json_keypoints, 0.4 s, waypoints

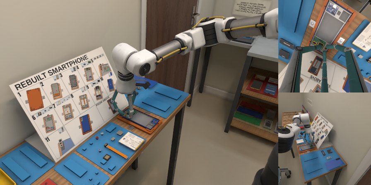R 581 -77 26, 10 -12 -99, 8 99 -11, 17, tips 0 -16 199, 12 7 199, -13 8 199. Base. Camera 149 524 612, 44 -72 -54, -85 -53 1
{"arm": {"points": [569.1, -62.6, 145.0, 579.1, -95.6, 28.6, 582.2, -58.5, 24.3], "thumb": [0.0, -16.1, 199.4], "index": [12.1, 6.8, 199.2], "middle": [-13.4, 7.7, 199.4]}, "base": [0.0, 0.0, 0.000]}

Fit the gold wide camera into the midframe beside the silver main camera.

{"arm": {"points": [578.8, -56.2, 166.8, 584.1, -85.5, 48.8, 587.0, -45.7, 45.9], "thumb": [0.0, -16.4, 199.3], "index": [13.8, 8.3, 200.2], "middle": [-13.3, 8.0, 199.3]}, "base": [0.0, -0.1, 0.000]}
